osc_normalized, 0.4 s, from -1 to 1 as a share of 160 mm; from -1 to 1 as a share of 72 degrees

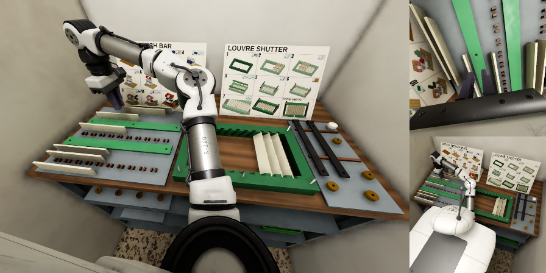R 629 450 931, -3 -1 -100, -100 -7 3, 18. Base. Camera 249 18 1235, 68 16 -72, 22 -97 0

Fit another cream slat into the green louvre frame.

[0.019, 0.286, -0.005, -0.002, -0.011, 0.026, 0.67, 0.000, 0.000, 0.000]
